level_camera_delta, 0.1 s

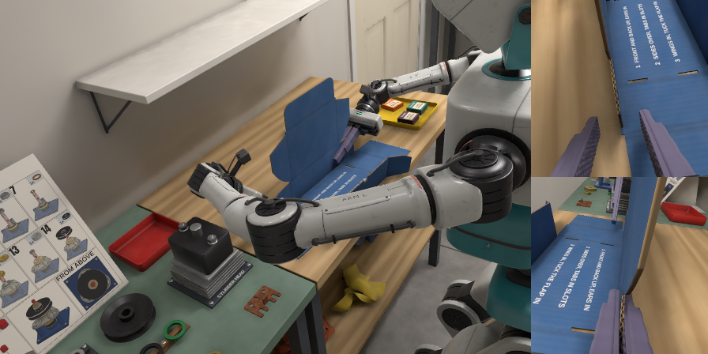R 94 726 1132, -62 40 -68, -74 -1 67, 3. L -93 723 924, 44 75 48, 74 0 -67, 49. Base. Camera 761, -8 56 83, 99 15 0

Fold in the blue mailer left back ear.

R500504500501500500497 L530502501508500493500 B500500500
